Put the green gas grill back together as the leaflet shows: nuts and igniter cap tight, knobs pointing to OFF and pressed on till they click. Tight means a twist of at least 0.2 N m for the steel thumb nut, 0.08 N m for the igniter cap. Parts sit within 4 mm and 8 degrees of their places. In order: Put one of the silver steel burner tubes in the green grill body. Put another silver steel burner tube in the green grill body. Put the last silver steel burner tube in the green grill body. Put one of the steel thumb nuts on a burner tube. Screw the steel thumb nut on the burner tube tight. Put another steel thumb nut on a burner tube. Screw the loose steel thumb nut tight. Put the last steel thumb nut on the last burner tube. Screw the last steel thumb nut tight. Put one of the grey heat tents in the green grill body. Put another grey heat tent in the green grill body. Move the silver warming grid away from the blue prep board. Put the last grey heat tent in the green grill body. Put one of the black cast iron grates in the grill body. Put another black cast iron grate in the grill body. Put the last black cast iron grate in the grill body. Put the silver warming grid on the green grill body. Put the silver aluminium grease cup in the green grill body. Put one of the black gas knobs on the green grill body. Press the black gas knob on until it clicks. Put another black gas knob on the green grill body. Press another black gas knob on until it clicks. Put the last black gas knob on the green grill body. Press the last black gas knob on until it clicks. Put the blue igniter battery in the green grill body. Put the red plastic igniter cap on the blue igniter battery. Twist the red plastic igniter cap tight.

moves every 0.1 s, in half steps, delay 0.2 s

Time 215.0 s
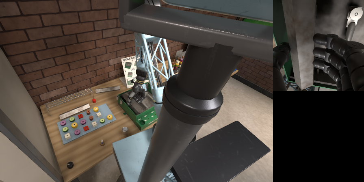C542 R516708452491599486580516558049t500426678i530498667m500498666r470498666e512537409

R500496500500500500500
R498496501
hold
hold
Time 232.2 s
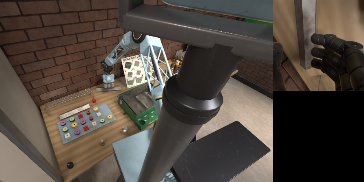C542 R452714496497599515522515404063t500408675i530494665m500494666r470494665e517564433

R496538501
R496552501
R496558501
R498554499
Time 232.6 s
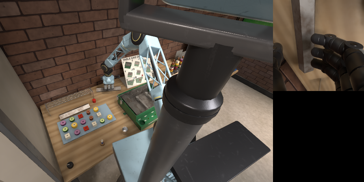C542 R452720496497599514522515403063t500408675i530494665m500494666r470494665e515566434

R499546498
R500532500
R500522500
R500510500
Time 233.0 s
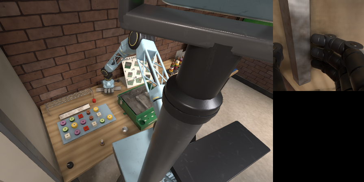C542 R451731496497599514522515403063t500408675i530494665m500494666r470494665e512574437

hold
Rm500501500r500501500
Ri500501501m500502501r500502501
Rt500506500
Rt500514504m500501500
Rt500525507r500501500
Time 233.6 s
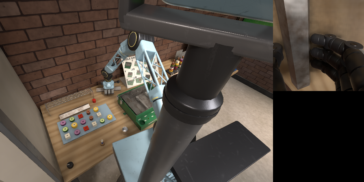C542 R451733496497599515522515404063t500408675i530494665m500494665r470494665e511576438

Rt500525506m500501501r500501501
R501504498t500526505i500501500
Rt500526504m500499500r500498500
Rt500526504i500498498m500497499r500496498
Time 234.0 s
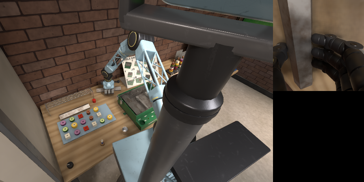C542 R451732496496599516521516404051t500421679i530495666m500495665r470496666e511575437

Rt500526503i500496496m500494497r500493496
Rt500526503i500493495m500492496r500491494
Ri500491495m500491495r500489493
Rt500526503m500490494r500489493
hold
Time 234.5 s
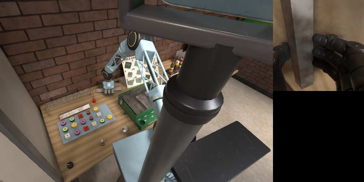C542 R451732496496599516521517404049t500424679i530496665m500496666r470497666e510575437

hold
R501494498
R501480498
R500460500
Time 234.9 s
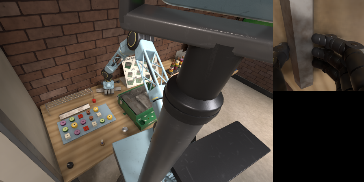C542 R451732496496599516521517404049t500423679i530495665m500495666r470496666e510575437

R502444501
R505436496500502500500
R511436495500504500500
R518438489500508500500
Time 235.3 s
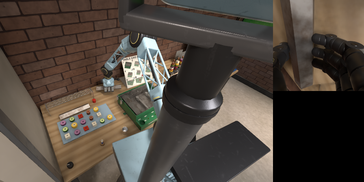C542 R452724496497599515521515403049t500423679i530495666m500495666r470496666e513571436

R525440486500512500500
R530444483500514500500
R536450479502516499500
R543458475502520499500
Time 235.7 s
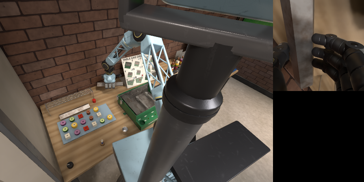C542 R456711493497599515514515402049t500423679i530495666m500495666r470496666e517560431

R546464472500522500500
R552470472500524500500
R554476472502524499500e499458463
R554480470502526499500
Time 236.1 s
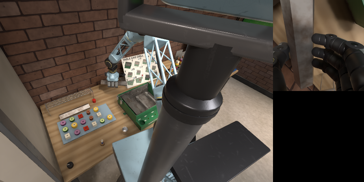C542 R465702488499599516499516401049t500423679i530495666m500495666r470496666e521549424

R554482470501526498500
R556486471501526498500
R556490469502526499500
R555488467502526499500
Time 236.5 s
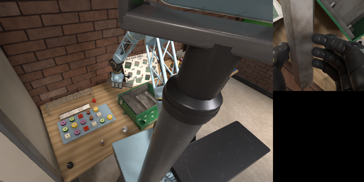C542 R477699482503598517481517403049t500423679i530495666m500495666r470496666e521540416

R555488467501524498500
R556488469501524498500
R556488469499526498500
R556488469499526498500
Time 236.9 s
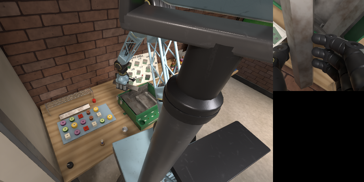C542 R489697475507598518463519409049t500423679i530495666m500495666r470496666e522534409

R558490470501526498500
R556492469502526499500
R556492469502526499500
R557496469501526498500
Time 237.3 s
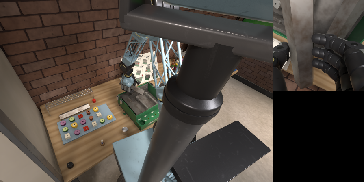C542 R502695468510598516446519418049t500423679i530495666m500495666r470496666e523529404

R554500470501526498500
R554506470501526498500
R554514470501524498500
R543528477501520498500
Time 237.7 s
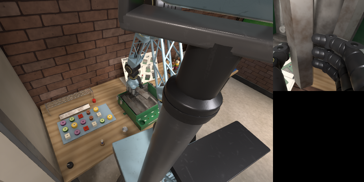C542 R513695461514598515431520431049t500423679i530495666m500495666r470496666e524526399

R530538483499514498500
R516538491499508498500
R507530496
R499516498
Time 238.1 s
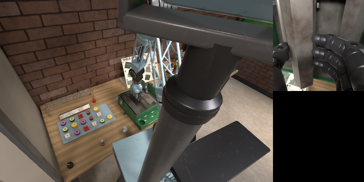C542 R522701457516598513422521441049t500423679i530495666m500495666r470496666e522527401

hold
hold
hold
hold
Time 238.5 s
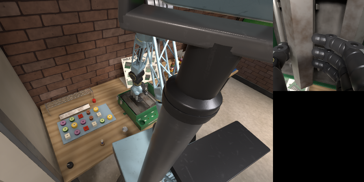C542 R522705457517598513422521441049t500423679i530495666m500495666r470496666e519530404

R499500502499500504500
R497502505499502511500
R497504505503502510500
R499506502504500505500
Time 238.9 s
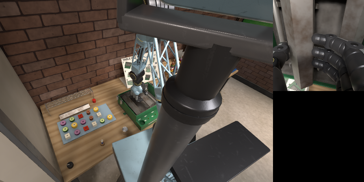C542 R522705457514598513421519441049t500423679i530495666m500495666r470496666e520530404

R498508499503500503500
R502508499502500501500
R504506499
R501502496502500499500
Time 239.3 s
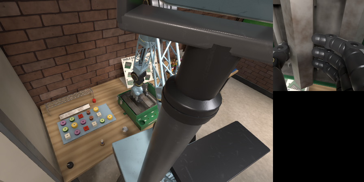C542 R522707457510598514420517442049t500423679i530495666m500495666r470496666e523531406

R503500495
R505500494
R501504498498500499500
R500498500500500500500i500499500m500498499r500498499
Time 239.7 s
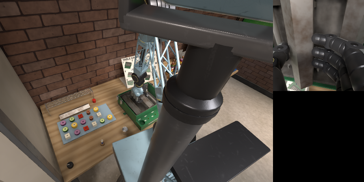C542 R522708457510598515420517442049t500423679i530495666m500495666r470496666e522531406

R502494499i500498499r500497498
R501494498502500499500i500496498m500496497r500495497
Ri500491495m500490494r500490494
Ri500489493m500489492
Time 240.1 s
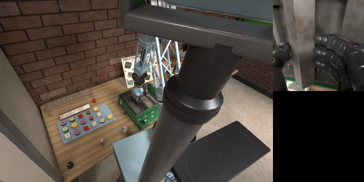C542 R522708457510598515420517442049t500427680i530499668m500499668r470500668e522531407

Rr500489493
hold
hold
R498500499499502498500
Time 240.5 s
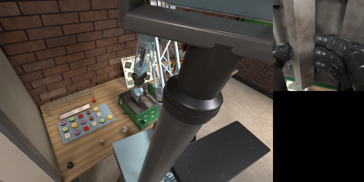C542 R522708457510598515420517442048t500426680i530498667m500498667r470499667e522531406

hold
hold
R500496500500500500500
hold
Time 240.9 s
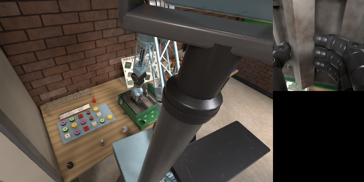C542 R522708457511598515420517442048t500426679i530498667m500498666r470498667e521532407

hold
hold
R500502500498500499500
R500506500497500497500
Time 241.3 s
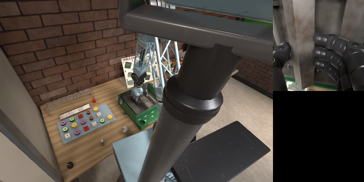C542 R522708457510598514420517442048t500426679i530498667m500498666r470498667e522532407

R501508502497500497500
R500508500497500497500
R500508500495500497500
R500510500497500497500
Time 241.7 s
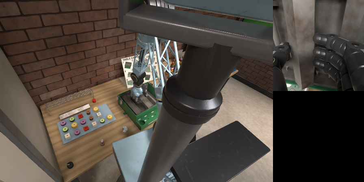C542 R522709457512599512420517442048t500426679i530498667m500498666r470498667e522533408

R500508500
R500508500
R500508500
R500510500
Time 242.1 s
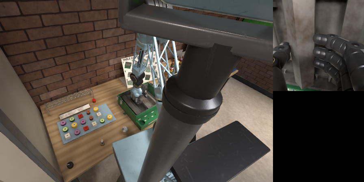C542 R522712457513599510421517442048t500426679i530498667m500498666r470498667e521535410

R500508500
R500508500
R500508500
R499508498
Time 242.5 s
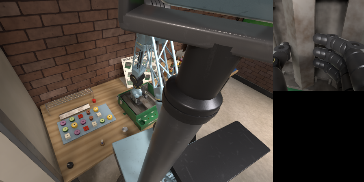C542 R522714457513599510421517442048t500426679i530498667m500498666r470498667e520537412

R499508498
R500510500
R500498500
hold
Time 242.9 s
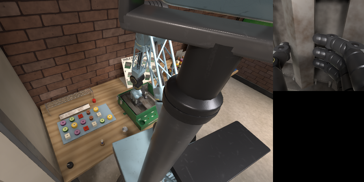C542 R522716457513599510421517442049t500426679i530497666m500498666r470498667e518538413

hold
hold
hold
hold
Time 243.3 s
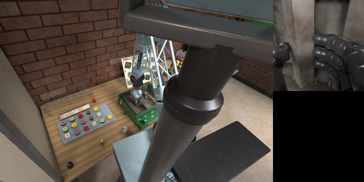C542 R522716457513599510421517441049t500426679i530497666m500498666r470498666e518538413

Rt500512502i500504503m500504503r500504503
Rt500483495i500505505m500505505r500505505
Rt500479492i500505504
Rt500479492i500504503m500502503r500503503
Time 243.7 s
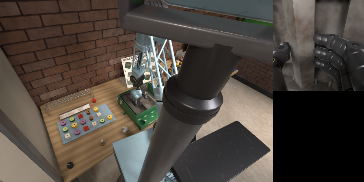C542 R522716457513599510421517441051t500426679i530500668m500500668r470500668e518538413

Rt500487495i500501502r500500502
R500502500t500501501i500499501m500499501r500499501
R500502500498500501500t500508503r500498500
R500500500t500511503
